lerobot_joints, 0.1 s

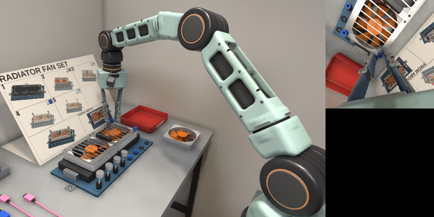R joints 16 47 12 62 -9 71 25, 651 -106 90, 0 0 -100, 50 87 0, 25. Torso joints 235. Base. Camera 54 441 505, 51 -75 -42, -80 -59 9
{"j1.pos": 15.7, "j2.pos": 47.3, "j3.pos": 11.6, "j4.pos": 61.9, "j5.pos": -9.0, "j6.pos": 71.4, "j7.pos": 24.8, "grip.pos": 18, "t1.pos": 234.7, "forward.pos": 0.0, "left.pos": 0.0, "turn_left.pos": 0.0}

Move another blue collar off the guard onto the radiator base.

{"j1.pos": 15.7, "j2.pos": 47.3, "j3.pos": 11.6, "j4.pos": 61.9, "j5.pos": -9.0, "j6.pos": 71.4, "j7.pos": 24.8, "grip.pos": 6, "t1.pos": 234.7, "forward.pos": 0.0, "left.pos": 0.0, "turn_left.pos": 0.0}
